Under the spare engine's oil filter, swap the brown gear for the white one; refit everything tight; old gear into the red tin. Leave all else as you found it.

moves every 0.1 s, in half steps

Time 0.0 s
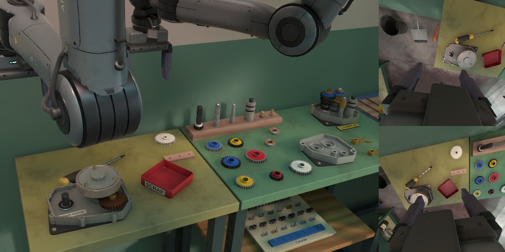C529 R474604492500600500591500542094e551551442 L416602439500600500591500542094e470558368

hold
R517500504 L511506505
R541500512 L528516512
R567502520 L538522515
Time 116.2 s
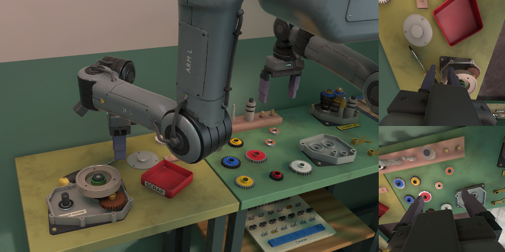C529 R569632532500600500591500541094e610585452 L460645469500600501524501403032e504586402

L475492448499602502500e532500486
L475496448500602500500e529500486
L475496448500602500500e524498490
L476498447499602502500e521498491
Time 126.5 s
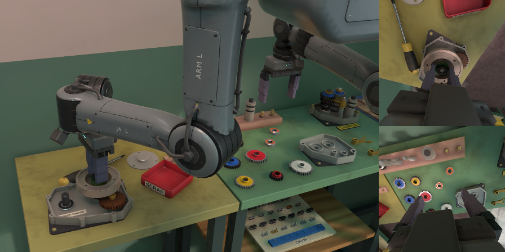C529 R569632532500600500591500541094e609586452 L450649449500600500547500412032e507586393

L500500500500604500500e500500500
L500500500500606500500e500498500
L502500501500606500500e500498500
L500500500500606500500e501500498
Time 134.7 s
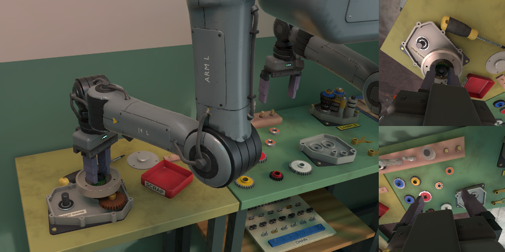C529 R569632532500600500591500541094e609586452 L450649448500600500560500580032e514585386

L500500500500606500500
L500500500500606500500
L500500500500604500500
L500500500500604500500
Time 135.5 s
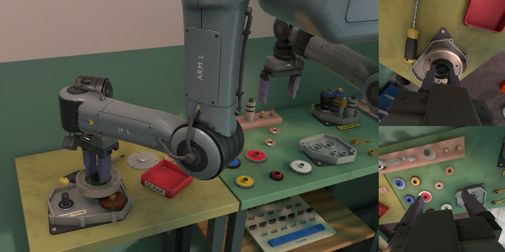C529 R569632532500600500591500541094e609586452 L450649448500600500578500437032e508586392

L500500503500604500500e499500504
L502500501500606500500e503500500
L500500500500606500500e502498501
L500500500500606500500e500498500
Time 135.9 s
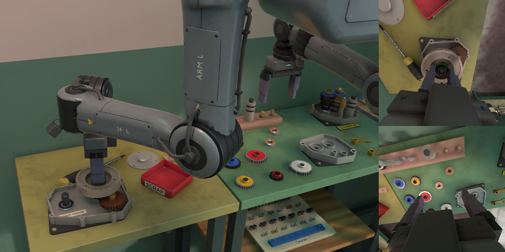C529 R569632532500600500591500541094e610586452 L450648449500600500519500402032e508586393

L500500500500606500500e501500498
L500500500500606500500e500500500
L500500500500604500500e500500500
L500500500500604500500e500500500
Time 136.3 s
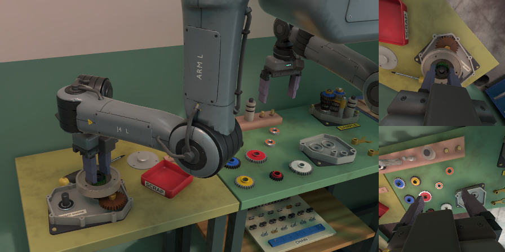C529 R569632532500600500591500541094e610586452 L450649449500600500435500424032e507586393

L500500500500606500500e496500502
L500500500500602500500e493500503
L500502500500584500500
L500502500500562500500
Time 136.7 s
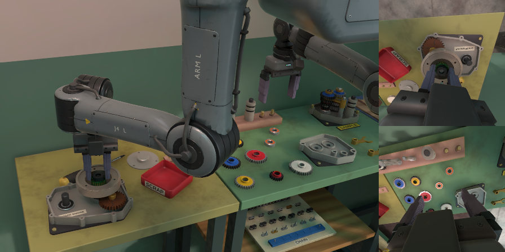C529 R569632532500600500591500541094e610586452 L450649449500600500401500488032e506586393

L498502499500534500500e497500500
hold
hold
L500498500500498500468
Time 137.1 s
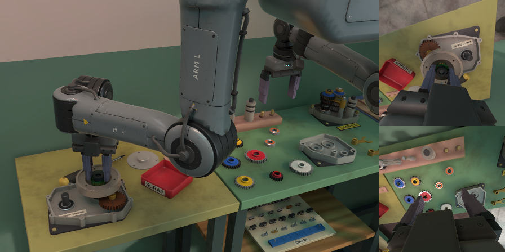C529 R569632532500600500591500541094e610586452 L450649448500600500400500503032e505586393

hold
L500500500500500500500
hold
hold
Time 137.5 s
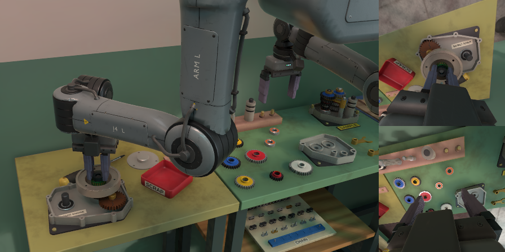C529 R569632532500600500591500541094e610586452 L450649448500600500400500503024e506586394

hold
L500500500500492500500
L499500502500454500500
L499500502500414500500
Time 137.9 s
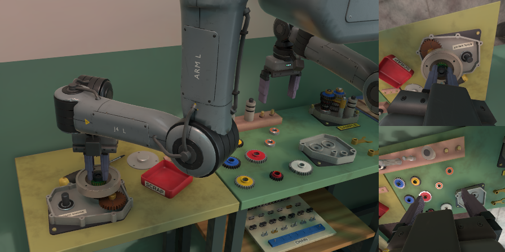C529 R569632532500600500591500541094e609586452 L450649448500600500401500488023e507586393

L499500502500396500500
L500500500500392500500
L500500500500392500500
L499500502500392500500
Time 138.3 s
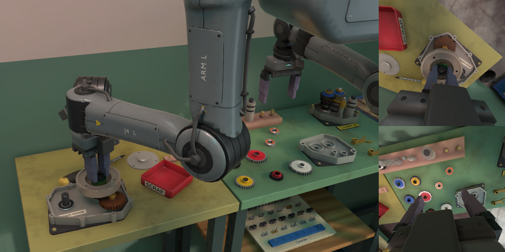C529 R569632532500600500591500541094e610586452 L450649448500600500441500420023e511585390

L499500502500392500500
L499500502500392500500
L499498502500392500500
L499498502500392500500
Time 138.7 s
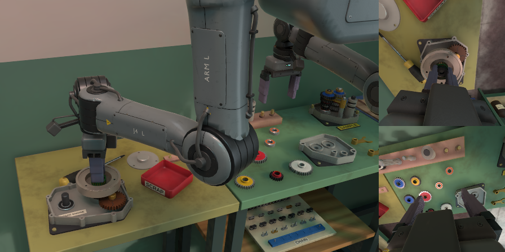C529 R569632532500600500591500541094e609586452 L450649448500600500519500402023e513585387

L499498502500392500500
L499498502500392500500
L499498502500392500500
L499498502500392500500
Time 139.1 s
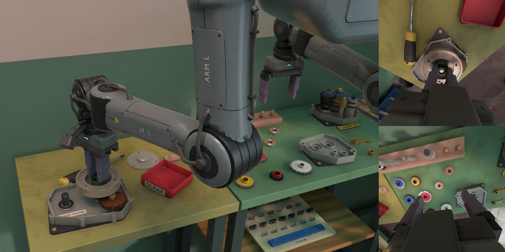C529 R569632532500600500591500541094e609586452 L450649448500600500585500447023e514585385

L499498502500392500500
L499498502500392500500
L499498502500392500500
L499498502500392500500
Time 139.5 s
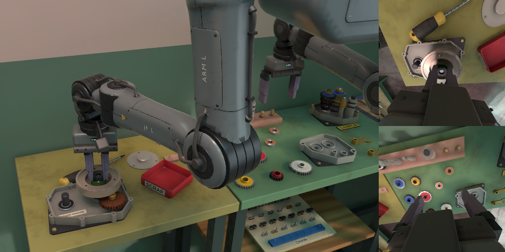C529 R569632532500600500591500541094e609586452 L450649448500600500596500527023e513585384

L499498502500392500500
L499498502500392500500
L499498502500392500500
L499498502500392500500e482502515
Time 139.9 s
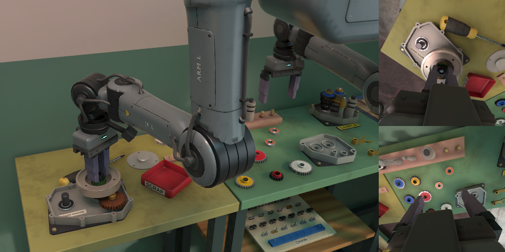C529 R569632532500600500591500541094e609586452 L450649448500600500545500589023e511585385

L499498502500392500500
L499498502500392500500
L499498502500392500500
L499498502500392500500
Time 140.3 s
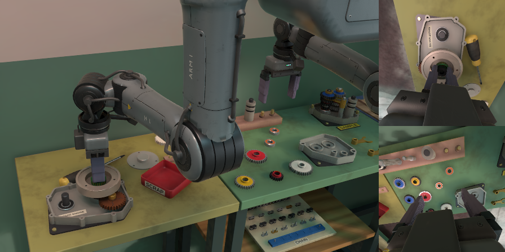C529 R569632532500600500591500541094e610585452 L450649448500600500465500594023e507585389

L499498502500392500500e488502514
L499498502500392500500e493502507
L499498502500392500500e497502500
L500498500500392500500e500500497
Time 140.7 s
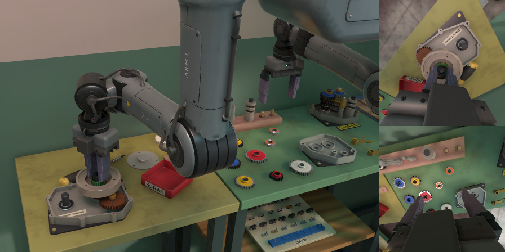C529 R569632532500600500591500541094e610585452 L450648448500600500412500547023e506586391

L500498500500390500500e497500498
L500498500500390500500e497500498
L499496502500392500500e495500497
L499496502500392500500e495500497
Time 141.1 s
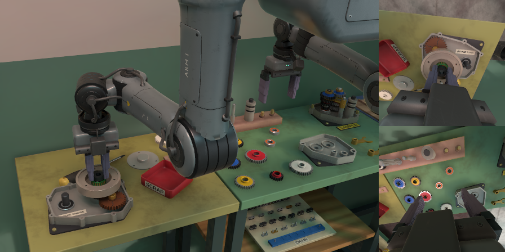C529 R569632532500600500591500541094e610585452 L450648448500600500409500458023e505586391

L499494502500390500500e493500495
L499494502500390500500e491500496
L499494502500390500500
L499494502500398500500e486502500
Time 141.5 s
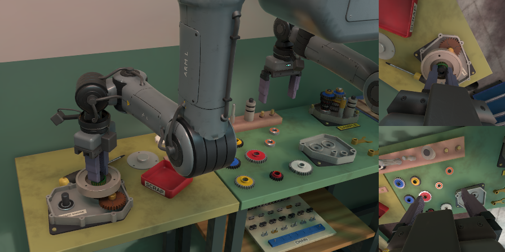C529 R569632532500600500591500541094e610585452 L450648448500600500470500405023e504586392

L499494502500438500500
L499494502500478500500
hold
hold
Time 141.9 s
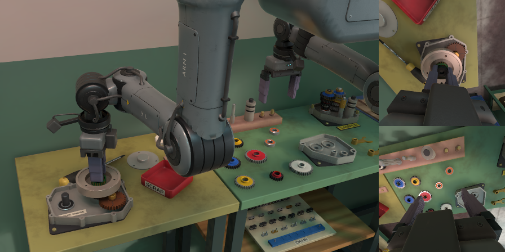C529 R569632532500600500591500541094e610585452 L450648448500600500498500400023e504586392

L499494502500502500510
L499494502500502500509
hold
hold
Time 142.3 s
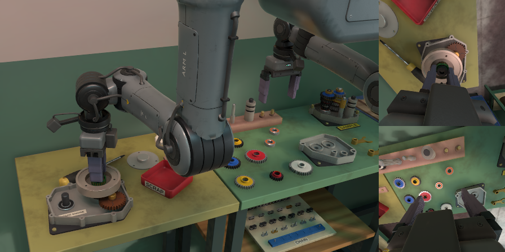C529 R569632532500600500591500541094e610585452 L450648449500600500497500400032e504586392

L498496499500500500500
L501502496
hold
hold
hold
